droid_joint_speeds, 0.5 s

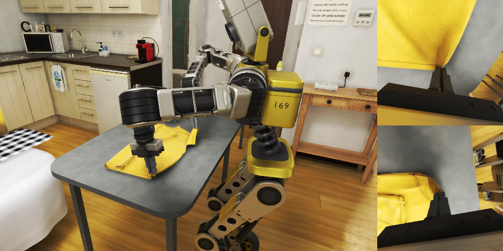R joints 101 42 -117 131 -85 69 10, 267 -130 84, -19 4 -98, -95 26 20, 3. L joints 97 46 -121 112 -86 71 -33, 352 203 37, -20 4 -98, -98 10 20, 4. Torso joints 379. Base. Camera 45 860 545, 23 -88 -41, -97 -26 2

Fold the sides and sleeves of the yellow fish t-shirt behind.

[-0.01, 0.00, 0.13, -0.42, 0.38, 0.20, -0.60, 1.00, -0.02, -0.14, 0.06, -0.28, 0.25, 0.18, -0.19, 1.00, 0.000, 0.000, 0.000, 0.000]
